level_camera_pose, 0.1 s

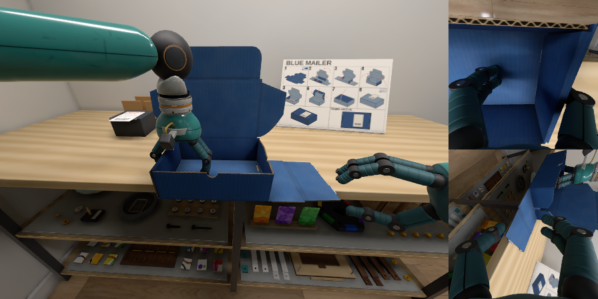R 227 199 191, -75 47 47, -39 -89 26, 59, tips 0 -39 145, 12 37 146, -12 38 146. L -98 225 289, -4 100 0, -100 -4 5, 75, tips 0 47 146, 12 -45 146, -12 -45 146. Base. Head 0 30. Camera 247, 0 50 87, 100 0 0
R557550298425547547461411526059t500500500i500500500m500500500 L476556322496600500400496505075t500500500i500500500m500500500 B500500500 E500500

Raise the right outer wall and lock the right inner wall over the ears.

R557550298425547547461411526060 L475558322494600500400494504078t500499500i500495501m500495501
